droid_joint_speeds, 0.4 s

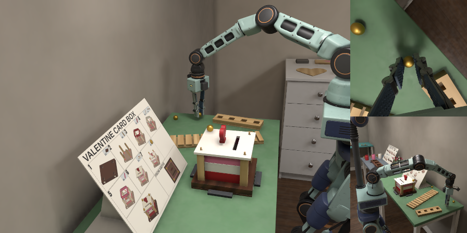R joints 29 66 32 65 -35 58 29, 650 -140 860, 0 0 -100, -39 -92 0, 23. Torso joints 407. Base. Camera 125 1183 1464, 41 -82 -40, -90 -42 -6

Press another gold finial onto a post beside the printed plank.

[0.07, -0.53, 0.13, 0.76, 0.02, -0.14, 0.35, 1.00, -0.001, 0.000, 0.000, 0.000]
